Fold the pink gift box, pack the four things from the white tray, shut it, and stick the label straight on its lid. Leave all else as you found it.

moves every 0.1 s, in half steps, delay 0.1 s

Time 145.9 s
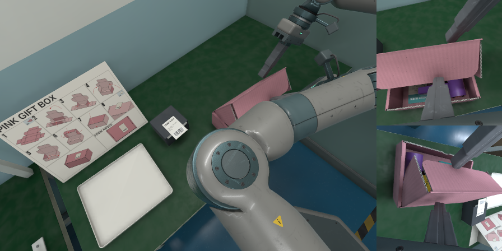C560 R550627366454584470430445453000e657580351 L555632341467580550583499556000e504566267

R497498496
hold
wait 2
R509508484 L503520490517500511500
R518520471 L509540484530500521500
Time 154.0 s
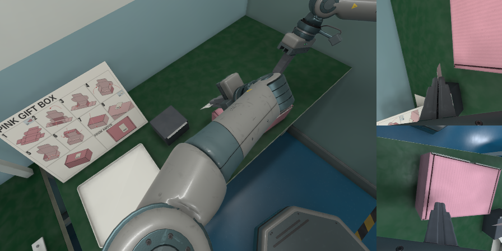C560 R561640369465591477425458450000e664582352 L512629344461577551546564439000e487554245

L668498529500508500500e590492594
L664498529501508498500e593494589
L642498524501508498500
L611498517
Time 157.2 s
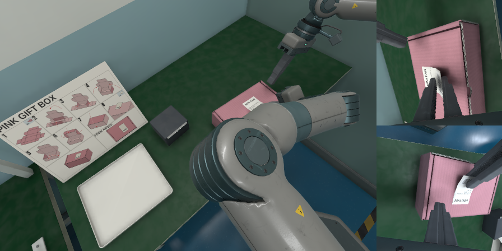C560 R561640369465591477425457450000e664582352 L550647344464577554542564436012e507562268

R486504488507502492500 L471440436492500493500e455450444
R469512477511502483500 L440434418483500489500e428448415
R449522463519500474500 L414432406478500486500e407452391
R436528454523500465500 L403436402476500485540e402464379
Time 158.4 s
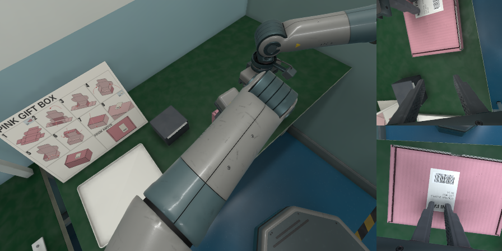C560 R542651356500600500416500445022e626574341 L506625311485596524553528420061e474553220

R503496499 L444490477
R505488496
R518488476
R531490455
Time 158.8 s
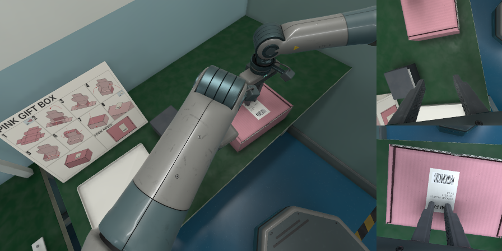C560 R542650356500600500416501445022e627573341 L496624308490598518554521418061e472555216

R531502455
R522512471
R509514487
R504508497
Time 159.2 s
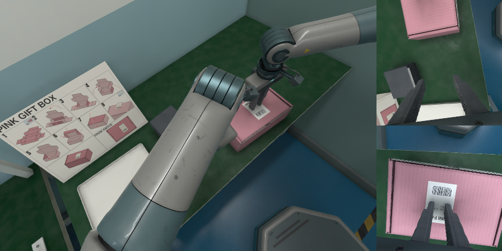C560 R546650350500600501416500445022e631572343 L496623307489598518554521418061e472555216

R503496499 L502498501
R505486496
R518484476
R531488455
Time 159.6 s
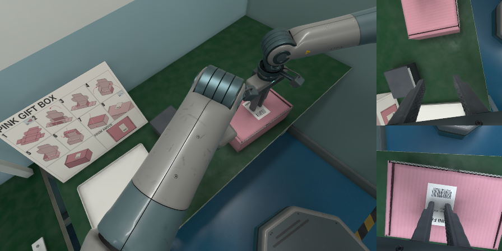C560 R547650349500600500416500445022e632572343 L496624308489598518554521418061e472555216

R530502457
R520516472
R508518489
R505510496
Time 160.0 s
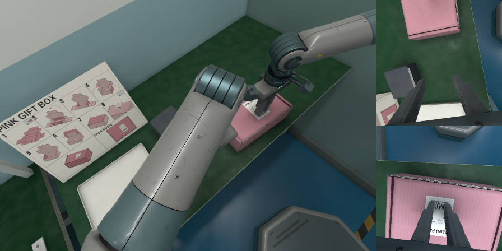C560 R550651343500600501416500445022e635571344 L496623308489598518554521418061e472555216

R503494499
R503484499
R503482499
hold
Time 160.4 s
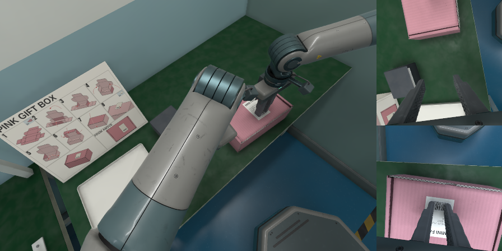C560 R550650343500600500416500445022e635571344 L496624308489598518554521418061e472555216

hold
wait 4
L504498500
hold
hold
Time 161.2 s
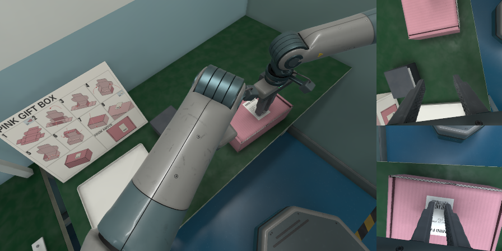C560 R550649343500600500416500445022e635570344 L496624308489598518554521418061e472555217

R514474508500500500538e510482499
R531450519e529472502
R561432538e557464508
R588428552
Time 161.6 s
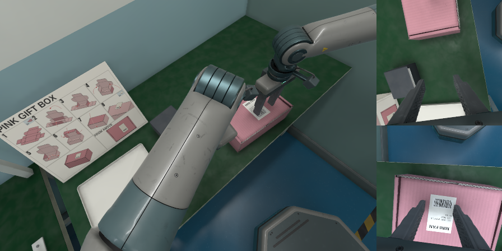C560 R554644346500600500416500445060e639566344 L496624308489598518554521418061e472555217

R607434567
R616440572
R621446575
R621448575
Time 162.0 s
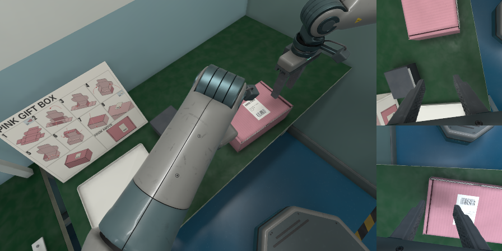C560 R572634357500600500416500445060e657562347 L496623308489598518554521418061e472555217

R623448575
R619450574
R603458562e577490496
R580466550
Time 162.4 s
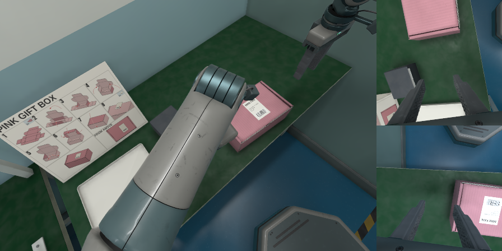C560 R590626369500600500416500445060e673561347 L496623308489598518554521418061e472555217

R549478531
R526488514
hold
hold
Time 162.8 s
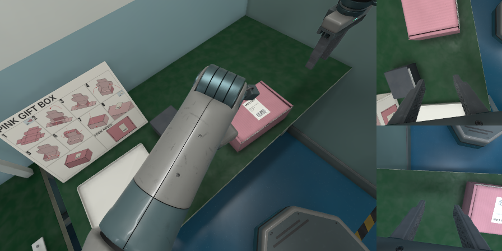C560 R596623374500600500416500445060e678560347 L496623308489598518554521418061e472555217

hold
hold
hold
hold
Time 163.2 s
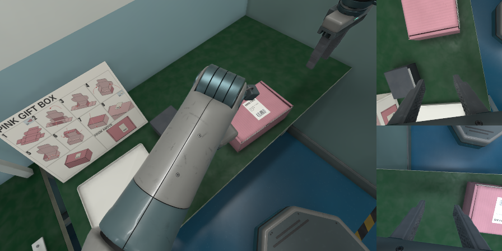C560 R597623374500600500416500445060e678560347 L496623308489598518554521418061e472555217

hold
hold
hold
hold
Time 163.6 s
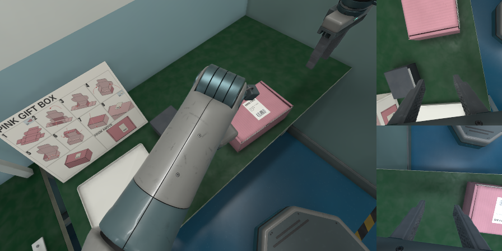C560 R597623374500600500416500445060e678560347 L496623308489598518554521418061e472555217

done
